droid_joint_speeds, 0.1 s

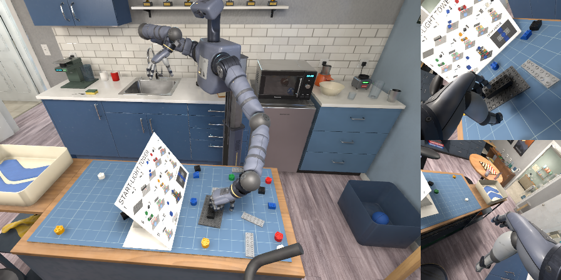R joints 112 16 -79 126 82 -104 107, 373 11 447, 0 0 -100, 100 0 0, 96, tips 15 -12 123, 21 106 124, 4 106 125, -13 107 122, -28 104 102. L joints -11 57 25 50 95 -77 -92, 325 666 65, 0 0 -100, -80 60 0, 45, tips 15 -6 124, 15 -88 126, 6 -44 74, -10 -40 66, -22 -39 60. Torso joints 904. Base. Camera 599 1169 819, -33 -75 -57, -91 41 -1

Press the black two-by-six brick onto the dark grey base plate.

[0.00, 0.00, -0.01, -0.01, -0.01, 0.01, -0.01, 0.00, 0.000, 0.000, 0.000, 0.000, 0.000, 0.000, 0.000, 0.000, 0.000, 0.000, 0.000, 0.000, 0.000, 0.000, 0.000, -0.65, -0.21, 0.42, 0.71, -0.01, 0.12, 0.29, 0.53, 0.000, 0.000, 0.000, 0.000, 0.000, 0.000, 0.000, 0.000, 0.000, 0.000, 0.000, 0.000, 0.000, 0.000, 0.000, 0.000, 0.000, 0.000, 0.00]
